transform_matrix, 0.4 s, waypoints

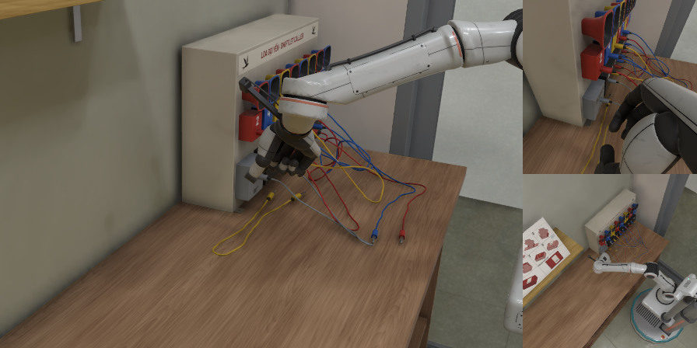R 720 186 147, 47 4 -88, 2 -100 -3, 11, tips 24 43 155, 25 90 157, 9 61 105, -14 57 94, -31 55 85. Base. Camera 166 1379 684, 39 -84 -37, -90 -43 4
matrix: 0.882 0.022 0.471 0.720 0.003 -0.999 0.041 0.186 0.472 -0.034 -0.881 0.147; gripper: 0.011; thumb: 0.024 0.043 0.155; index: 0.025 0.090 0.157; middle: 0.009 0.061 0.105; ring: -0.014 0.057 0.094; little: -0.031 0.055 0.085
base: 0.000 0.000 0.000

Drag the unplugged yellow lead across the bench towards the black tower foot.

matrix: 0.882 0.007 0.472 0.731 0.002 -1.000 0.011 0.316 0.472 -0.008 -0.882 0.047; middle: 0.009 0.061 0.106; little: -0.030 0.055 0.085
